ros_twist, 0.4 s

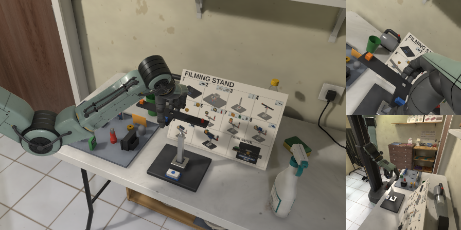R 577 -388 256, 0 0 -100, 100 9 0, 72, tips 19 11 149, 30 102 150, 8 102 150, -13 51 67. Camera -86 -783 862, 68 39 -62, 51 -86 2

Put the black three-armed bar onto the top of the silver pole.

twist: {linear: {x: -0.007, y: -0.092, z: -0.103}, angular: {x: 0.00, y: 0.00, z: 0.00}}
gripper: {position: 0.058}
thumb: {thumb_x: 0.000, thumb_y: 0.000, thumb_z: 0.000}
index: {index_x: 0.000, index_y: 0.000, index_z: 0.000}
middle: {middle_x: 0.000, middle_y: 0.000, middle_z: 0.000}
ring: {ring_x: 0.000, ring_y: 0.000, ring_z: 0.000}
